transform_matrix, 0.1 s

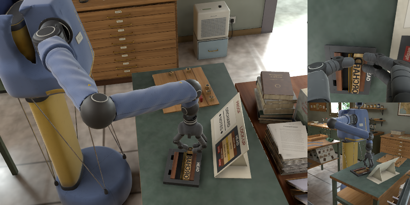R 679 -488 55, 0 0 -100, 98 -18 0, 19, tips 0 -22 159, 15 19 160, -15 19 160. Camera 592 -1601 1289, -5 77 -64, 100 0 -7
matrix: 0.178 0.984 0.002 0.679 0.984 -0.178 -0.003 -0.488 -0.003 0.002 -1.000 0.055; gripper: 0.019; thumb: 0.000 -0.022 0.159; index: 0.015 0.019 0.160; middle: -0.015 0.019 0.160

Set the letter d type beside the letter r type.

matrix: 0.178 0.984 0.001 0.678 0.984 -0.178 -0.003 -0.489 -0.003 0.002 -1.000 0.049; gripper: 0.004; thumb: 0.000 -0.019 0.157; index: 0.015 0.015 0.158; middle: -0.015 0.017 0.159
